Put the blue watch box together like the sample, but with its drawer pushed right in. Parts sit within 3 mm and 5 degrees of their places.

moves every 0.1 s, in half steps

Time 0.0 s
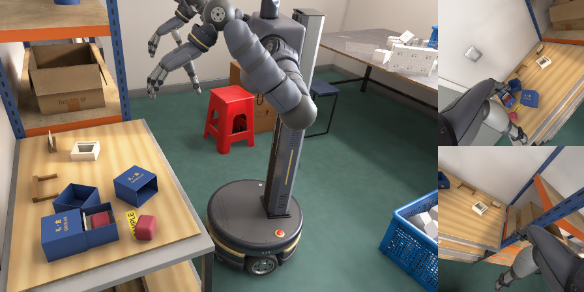C533 R449589550500600500401500486096t515488623i521606624m504606625r487607622l472604602e455546633 L468581445500600500599500514096t515512623i521394624m504394625r487393622l472396602e547588435

hold
B498500504
B492500514
B484500529
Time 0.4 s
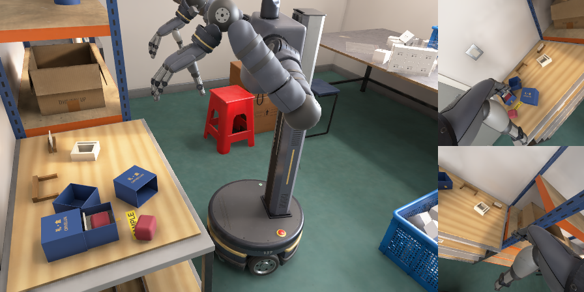C533 R450589548501600500401501483096t515488623i521606624m504606625r487607622l472604602e456546631 L472582444501600500599499517096t515512623i521394624m504394625r487393622l472396602e551588435

L510498498 B477499544
R511496496 B471498556
B466498563
L504498500 B463498567
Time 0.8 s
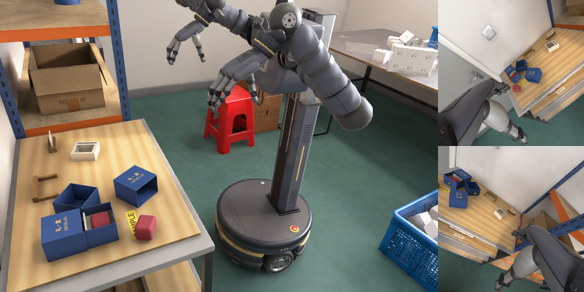C533 R471589532500600500406500466096t515488623i521606624m504606625r487607622l472604602e460546617 L511582434500600500594500534096t515512623i521394624m504394625r487393622l472396602e585589439

B461497571
B460497574
B462497570
B465498563
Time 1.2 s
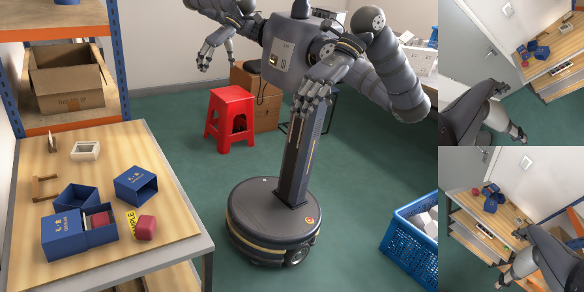C533 R500588519500600500416500446096t515488623i521606624m504606625r487607622l472604602e470546599 L560581431500600500584500554096t515512623i521394624m504394625r487393622l472396602e630589453

B469498554
L492500503 B475499544
L493500501 B483499533
B490499519
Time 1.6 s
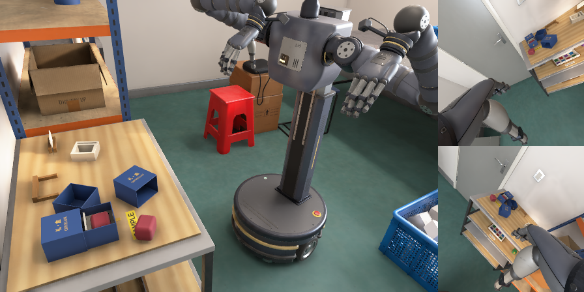C533 R516588515500600500423500436096t515488623i521606624m504606625r487607622l472604602e478545589 L587581436500600500577500564096t515512623i521394624m504394625r487393622l472396602e658589467

R494502499 L493502497 B496500509
L492500499 B500500512
B501500528
L502498501 B500500545
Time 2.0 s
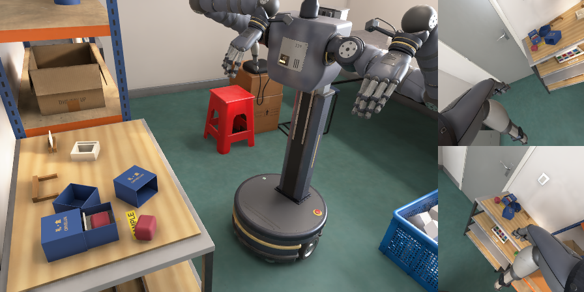C533 R520589511500600500427500432096t515488623i521606624m504606625r487607622l472604602e479546584 L594581435501600500573500568096t515512623i521394624m504394625r487393622l472396602e665588471

L509500500 B500500557
R508498497 L509502500 B500500565
B500500569
B500500569
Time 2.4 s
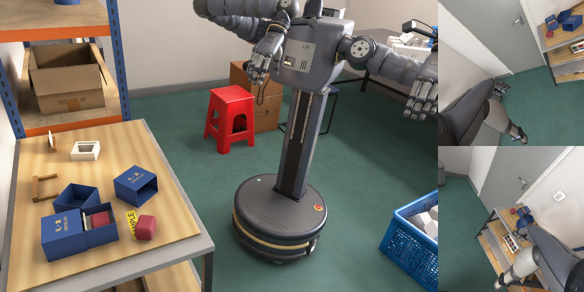C533 R536589499500600500439500421096t515488623i521606624m504606625r487607622l472604602e483546563 L623582438500600500561500579096t515512623i521394624m504394625r487393622l472396602e686589486

L499498502 B500500565
B500500557
B500500546
B500499531
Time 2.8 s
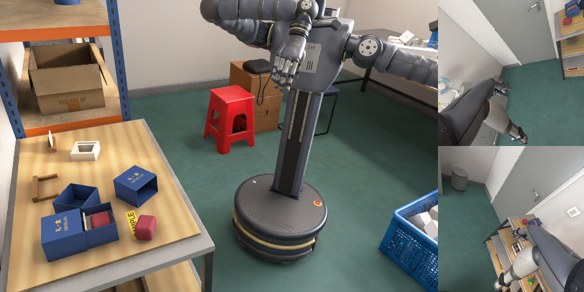C533 R555588490500600500455500411096t515488623i521606624m504606625r487607622l472604602e490546543 L652581446500600500545500589096t515512623i521394624m504394625r487393622l472396602e703589504

R495500502 L494500499 B500499515
B502499500
R495500502 L494498499 B506499489
B511499481
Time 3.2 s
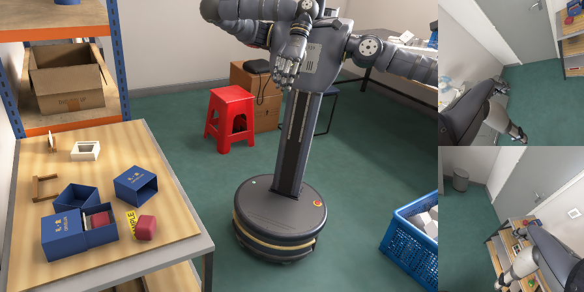C533 R553588489500600500455500411096t515488623i521606624m504606625r487607622l472604602e490545541 L649581444500600500545500589096t515512623i521394624m504394625r487393622l472396602e704588504

B517499473
R495502496 B522499466
R495502498 L495500498 B526499459
B530498452
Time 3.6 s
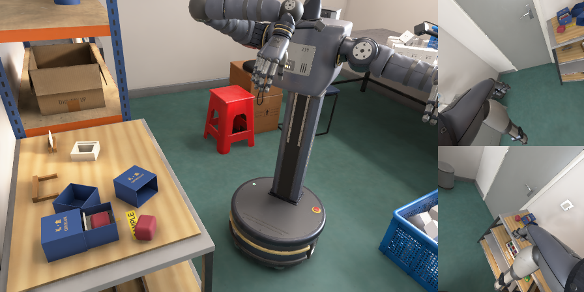C533 R536589486500600500444500417096t515488623i521606624m504606625r487607622l472604602e480546545 L626581430500600500556500583096t515512623i521394624m504394625r487393622l472396602e690588485

B534498445
L496500500 B538498440
B541497434
B544497427
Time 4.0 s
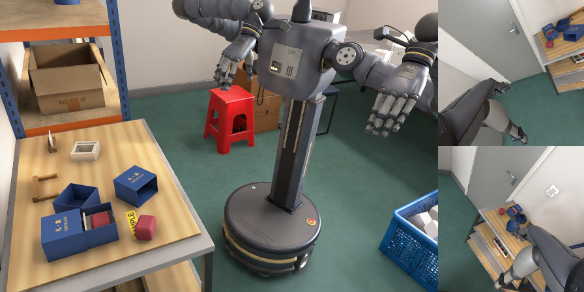C533 R507589485500600500429500430096t515488623i521606624m504606625r487607622l472604602e465546553 L584581412500600500571500570096t515512623i521394624m504394625r487393622l472396602e660588455

R495500502 B545497425
B547496423
B548496419
B548496420
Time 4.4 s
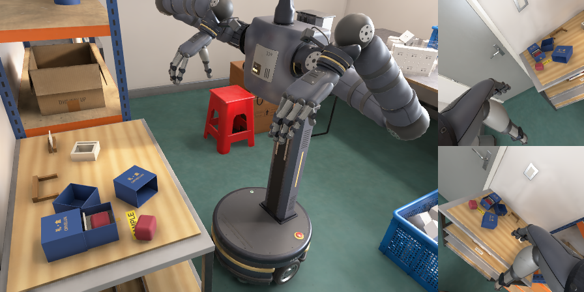C533 R472589491500600500414500449096t515488623i521606624m504606625r487607622l472604602e448546568 L530581402500600500586500551096t515512623i521394624m504394625r487393622l472396602e614588426

B548496421
B547496422
B546496424
B544496428
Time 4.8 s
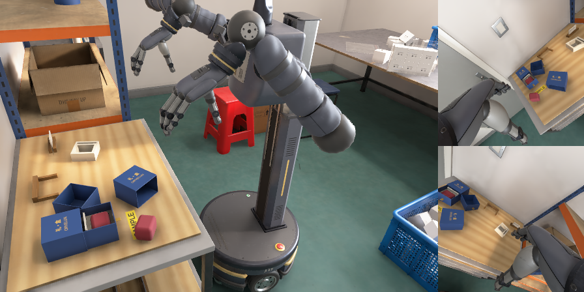C533 R440589506500600500404500471096t515488623i521606624m504606625r487607622l472604602e435546587 L474582406500600500596500529096t515512623i521394624m504394625r487393622l472396602e562587409

B541497432
B538497438
B535497444
B531498451
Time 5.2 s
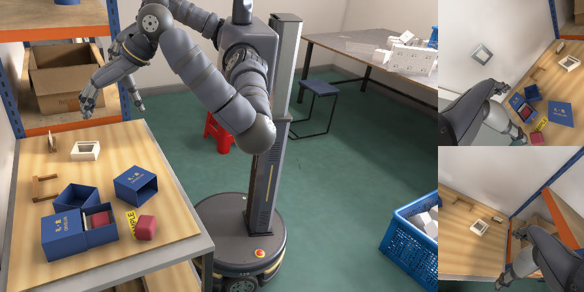C533 R417589524500600500400500490096t515488623i521606624m504606625r487607622l472604602e429546605 L431581419500600500600500510096t515512623i521394624m504394625r487393622l472396602e516587404

B527498459
L504498500 B522498466
R505498498 B517499475
L505498498 B512499484
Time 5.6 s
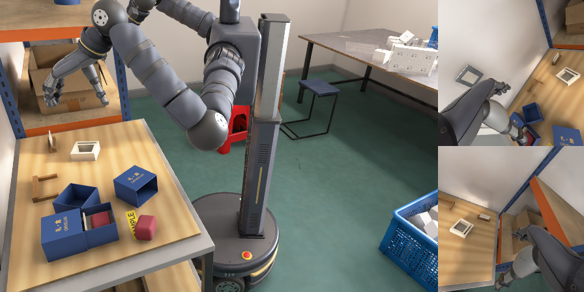C533 R407589535500600500400500500096t515488623i521606624m504606625r487607622l472604602e426546615 L410581429500600500600500500096t515512623i521394624m504394625r487393622l472396602e490588406

R504498495 L506498496 B507499490
hold
hold
hold
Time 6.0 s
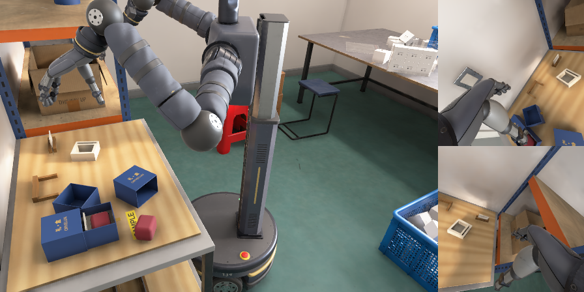C533 R406589535500600500400500501096t515488623i521606624m504606625r487607622l472604602e425546616 L409581429500600500600500499096t515512623i521394624m504394625r487393622l472396602e486588406

L502500501
hold
hold
hold
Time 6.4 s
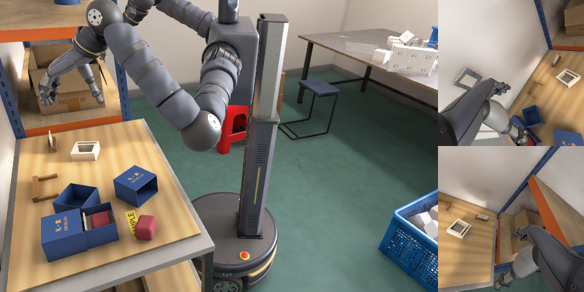C533 R406589536500600500400500501096t515488623i521606624m504606625r487607622l472604602e425546616 L408581429500600500600500499096t515512623i521394624m504394625r487393622l472396602e485588407

hold
B500500500
hold
Li501500500r500513502l500503502
Li502500500m501500500r501546492l502524507
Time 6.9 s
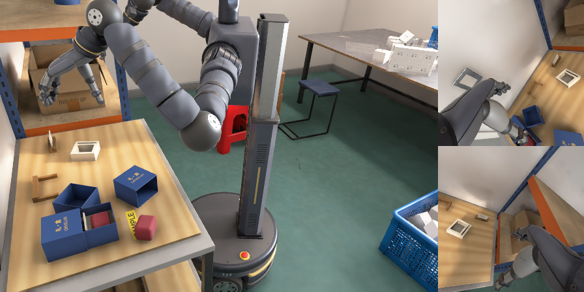C533 R406589536500600500400500501096t515488623i521606624m504606625r487607622l472604602e425546616 L408581429500600500600500499096t515512623i521394624m504394625r487394622l472396602e485588407

Li502500500m502500500r502560468l506556494
Lr502547450l507560465
Lr502519457l504536454
Lr501504477l501507468
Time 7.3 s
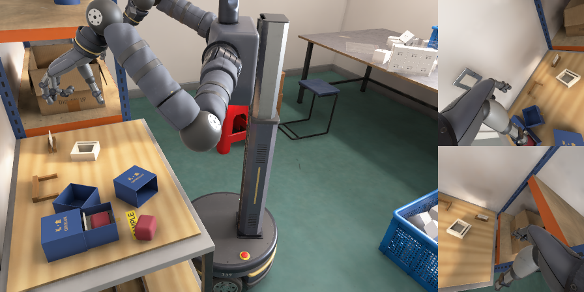C533 R406589536500600500400500501096t515488623i521606624m504606625r487607622l472604602e425546616 L408581429500600500600500499096t515512623i523394624m506394625r490460575l479463574e485588407

Ll500499487
Lt500499501i500503501m500502500r500500497l501499495
L493506510500498500500t500490501i500513501m500510500
L480516524502496501500t500488501i500514501m500512500
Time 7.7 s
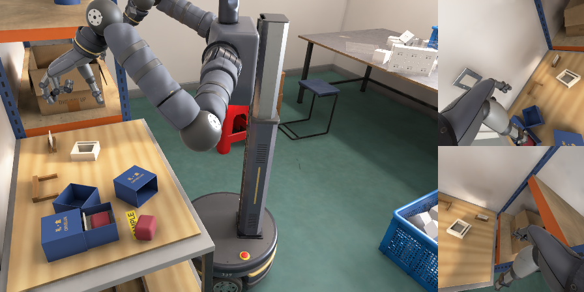C533 R406589535500600500400500501096t515488623i521606624m504606625r487607622l472604602e425546616 L408582430500600500600500499095t515509624i523400626m506397625r490460567l479461560e485588407

L463530543504492500500t500485501i501511500m500512500e481496503
L447542559506490501500t500487500i501510500m500512500e445524515
L432548573508488501500t500487500i500511500m500512500
L427554579508486501500t500487500i500511500m500512500
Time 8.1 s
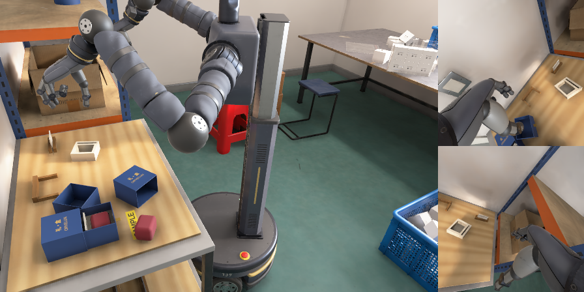C533 R406588536500600500400500501096t515488623i521606624m504606625r487607622l472604602e425545616 L399589440500600504600500505065t515493624i524414626m506412625r490460566l479461560e475592409

L429556580508486501500t500489500i500511500m501512500
L433556580508486501500t500490500i500512500m501512500
L434558578508486501500t500491500i500513500m500512500
L432560577507486503500t500491500i500506500m500511500
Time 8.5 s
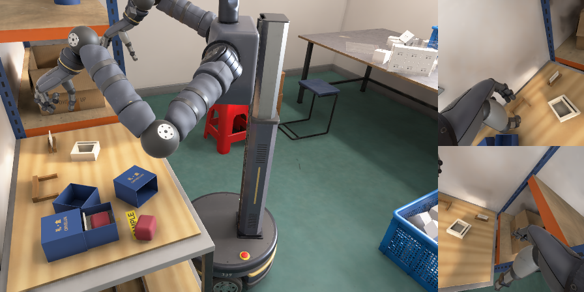C533 R406589536500600500400500501096t515488623i521606624m504606625r487607622l472604602e425545616 L382603459498599511599500517032t515478624i524431626m507430625r490460566l479461560e458602419

L433562575505486502500t500492500i500506500m500505500
L433564575505486502500t500496500m500504500
L435566576507486503500t500499500
L437568572507486503500t500493498i499505498m500505498r500500498l500500498
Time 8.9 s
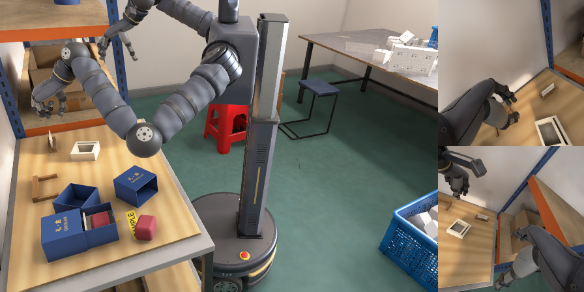C533 R406589536500600500400500501096t515488623i521606624m504606625r487607622l472604602e425545616 L366617476496599515596500527019t515471625i524437626m506436626r490460566l479461560e446611432

L437568572507488503500t500498500i500500499m500501500r500500499l500500499
L437570572507488503500i500499500m500499500
L440568570507486503500r500500501l500500501
L444564565507488503500t500501500
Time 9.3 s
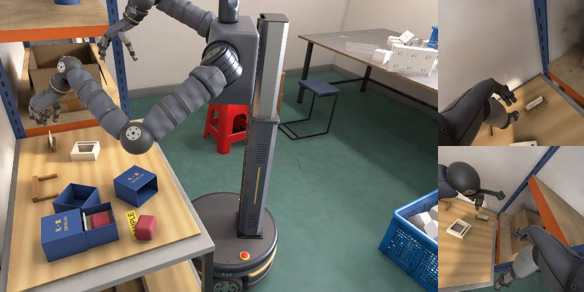C533 R406589536500600500400500501096t515488623i521606624m504606625r487607622l472604602e425545616 L352632492492598520593500537017t515469624i524437625m506437625r490460565l479461559e438618446

L455552552505490502500
L469536534
L484518517501496503500
hold
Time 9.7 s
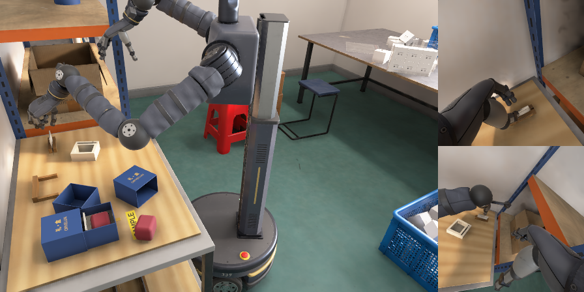C533 R406589536500600500400500501096t515488623i521606624m504606625r487607622l472604602e425545616 L345640500491597522591500541017t515469624i524437625m506437625r490460566l479461560e434621455

L501502498
hold
hold
L500508500
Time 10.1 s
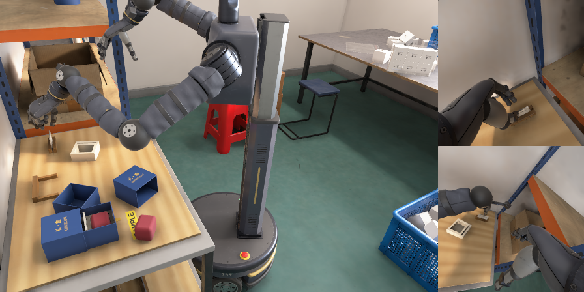C533 R406589536500600500400500501096t515488623i521606624m504606625r487607622l472604602e425545616 L345640500490597522591500542017t515469624i524437625m506437625r490460566l479461560e435621455

L501522498
L501538498
L500548500
L500544500
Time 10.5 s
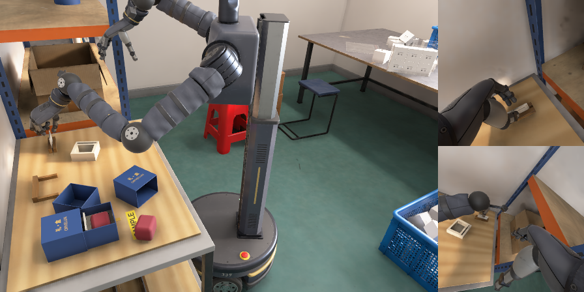C533 R406589536500600500400500501096t515488623i521606624m504606625r487607622l472604602e425545616 L345648500490597522591500542017t515469624i524437625m506437625r490460566l479461560e437624456

L502534501
L500518500
hold
L500500500
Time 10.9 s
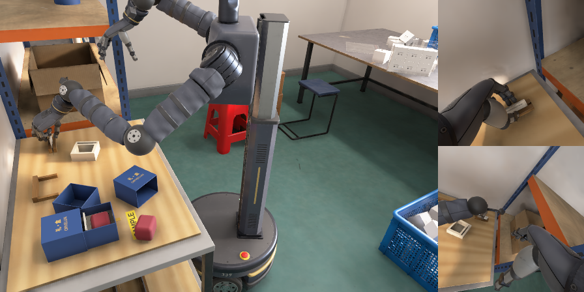C533 R406589536500600500400500501096t515488623i521606624m504606625r487607622l472604602e425545616 L345652500490597522591500542017t515469624i524437625m506437625r490460566l479461560e438626456

hold
Lt500499500i500501500m500501500
Lt500495500i500505500m500505500
hold
Lt500495500i500505500m500505500
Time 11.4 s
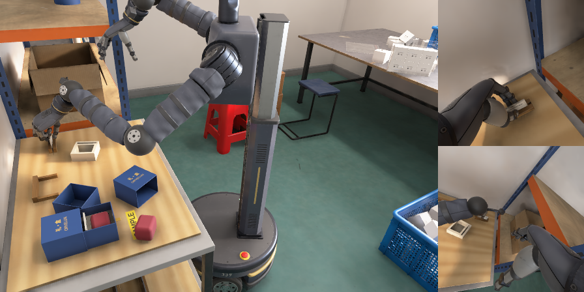C533 R406589536500600500400500501096t515488623i521606624m504606625r487607622l472604602e425545616 L345652500490597522591500542010t515466624i524441625m506441625r490460566l479461560e438626456

Lt500496500i500505500m500505500
Lt500496500i500505500m500505500
Lt500496500i500506500m500505500
Lt500499500i500502500m500501500
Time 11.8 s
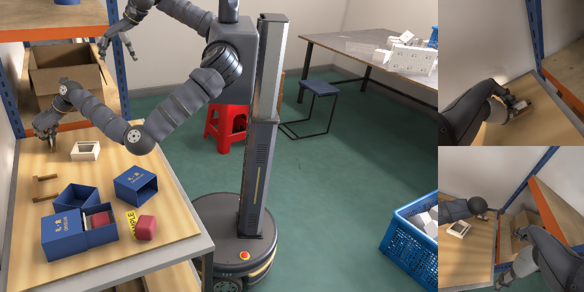C533 R406589536500600500400500501096t515488623i521606624m504606625r487607622l472604602e425545616 L345652500489597522591501542001t515462625i524446626m507446626r490460566l479461560e438626456

Lt500496498i499502498m500502498r500500499l500500499
Lt501491497i498504498m499504498r500500497l501500497
Lt501488496i498505498m499505498
L502486501t501489496m499505498r500500497l501499497
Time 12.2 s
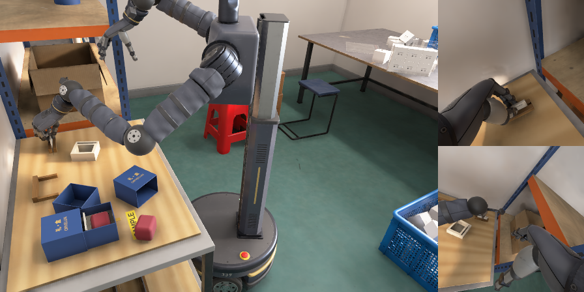C533 R406589536500600500400500501096t515488623i521606624m504606625r487607622l472604602e425545616 L345652500490597522591500542000t515461624i523446626m506446625r490460564l479461558e438626456

L502468501i499506497m500506497r500500497l501500497
L507448499500512500500r500500497l500500498
L516436498498528499500i499506498r500500497l500500498
L528446495498546499500
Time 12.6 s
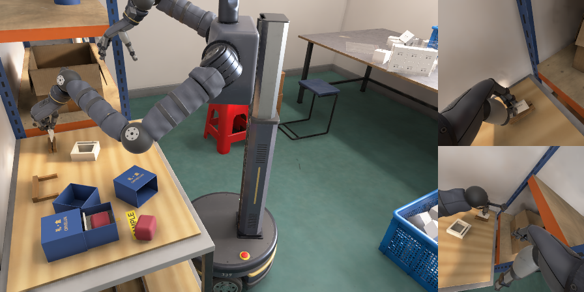C533 R406589536500600500400500501096t515488623i521606624m504606625r487607622l472604602e425545616 L347641500493597522596501528000t515461624i523446625m507446625r490460560l479460554e437623453

L540470494498564499500r500499497l500499498
L545486492498574499500
L545490492498578499500
L546492495497578501500r500499499l500499498
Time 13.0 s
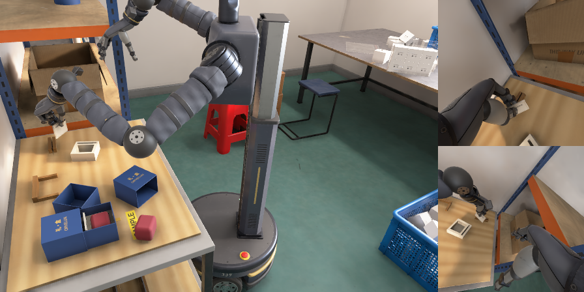C533 R406589535500600500400500501096t515488623i521606624m504606625r487607622l472604602e425545616 L358638498505598520596500474000t515461624i523446625m507446625r490459557l479459552e441619443

L546494495499576502500
L546498495500576500500
L546500495497576501500r499499499
L546502495497576501500
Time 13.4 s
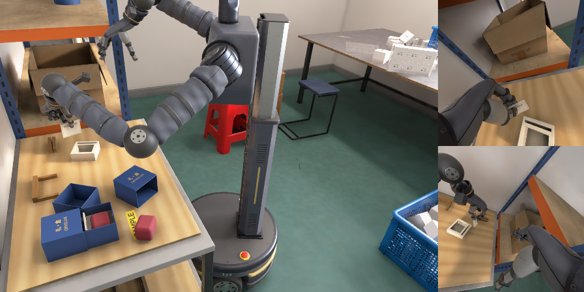C533 R406589535500600500400500501096t515488623i521606624m504606625r487607622l472604602e425545616 L368637497514598513567500426000t515461624i523446625m507446625r490458556l478459551e443617439

L546504495499578502500
L546506496499574502500
L544506496497568501500
L532512497497552501500
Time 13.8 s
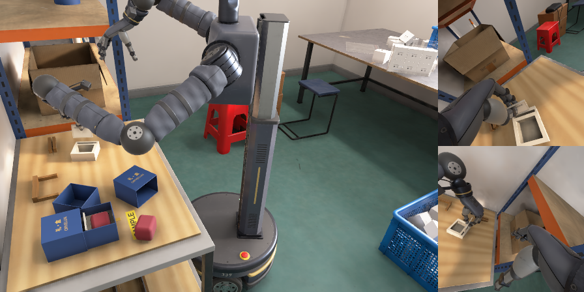C533 R406589536500600500400500501096t515488623i521606624m504606625r487607622l472604602e425545616 L378638496517598503520500402000t515461624i523446625m507446625r490458556l478459551e440615441

L516520498500528500500
L506520501500510500500
L502512501500502500500
L500504500
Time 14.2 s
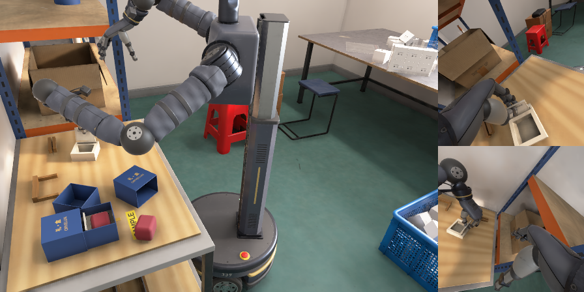C533 R406589535500600500400500501096t515488623i521606624m504606625r487607622l472604602e425545616 L379642496517599502512500401000t515461624i523446625m507446625r490458556l478459551e440616442

hold
hold
L501504498504498500500
L499510497508498501500
L499512497
